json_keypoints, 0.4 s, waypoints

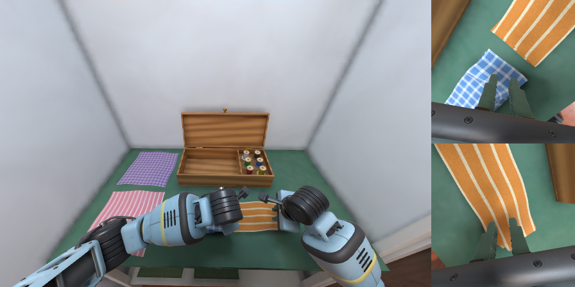R 407 -222 80, 34 0 -94, 93 -17 33, 20. L 401 -25 84, 35 0 -94, -85 -43 -31, 20. Base. Head 0 38. Camera 152 -1 609, 79 0 -62, 0 -100 0
{"right": {"points": [366.2, -222.1, 192.5, 388.0, -218.1, 72.9, 425.4, -224.9, 86.3]}, "left": {"points": [359.2, -24.4, 196.2, 383.8, -33.3, 77.4, 417.6, -16.3, 89.8]}, "base": [0.0, 0.0, 0.000], "head": [-0.002, 0.663]}

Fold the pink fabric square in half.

{"right": {"points": [365.5, -221.4, 192.2, 388.3, -218.0, 72.8, 425.6, -224.5, 86.5]}, "left": {"points": [359.5, -24.6, 196.2, 384.0, -33.4, 77.4, 417.9, -16.5, 89.8]}, "base": [0.0, 0.0, 0.170], "head": [-0.004, 0.663]}
